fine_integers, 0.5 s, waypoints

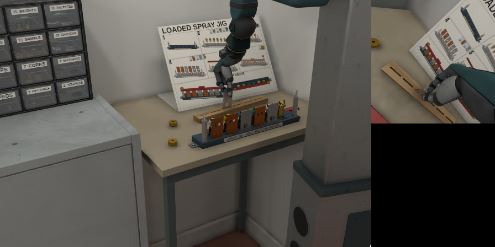R 494 97 72, -19 -15 -97, 92 33 -22, 0, tips 20 32 126, 20 44 119, 5 35 72. Base. Camera -722 516 551, 89 -20 -42, -23 -97 -2
49381,9733,7219,-17459,-25036,3487,0,1984,3195,12577,2036,4442,11860,545,3547,7211,0,0,0

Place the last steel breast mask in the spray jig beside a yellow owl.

49221,9733,9398,-17459,-25038,3482,0,2090,3924,12475,2040,4173,11671,545,3547,7201,0,0,-6
